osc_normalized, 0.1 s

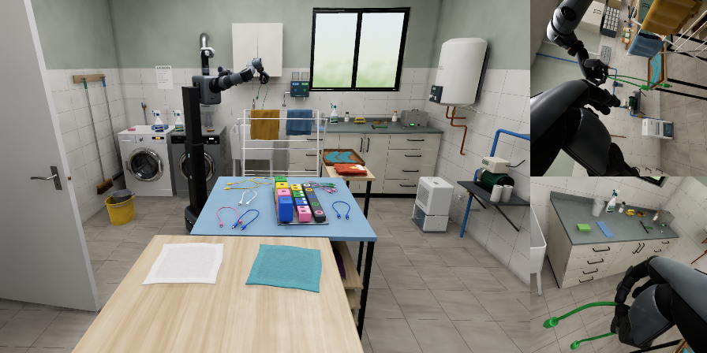R 531 -204 565, -4 14 -99, 100 2 -4, 0, tips 18 46 107, 25 60 107, 6 45 63, -14 43 56. L 450 122 562, 63 -20 -75, 0 97 -26, 96, tips 17 13 122, 29 -106 123, 6 -107 125, -18 -107 121. Base. Camera -1138 -2703 736, 53 78 -34, 83 -56 0

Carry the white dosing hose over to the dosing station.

[0.000, 0.000, 0.000, 0.000, 0.000, 0.000, 0.99, 0.000, 0.000, 0.000, 0.000, 0.000, 0.000, 0.000, 0.000, 0.000, 0.000, 0.000, 0.000, 0.000, 0.000, 0.000, 0.000, 0.000, 0.000, -1.00, 0.000, 0.000, 0.000, 0.000, 0.000, 0.000, 0.000, 0.000, 0.000, 0.000, 0.000, 0.000, 0.016, 0.000, -0.007]
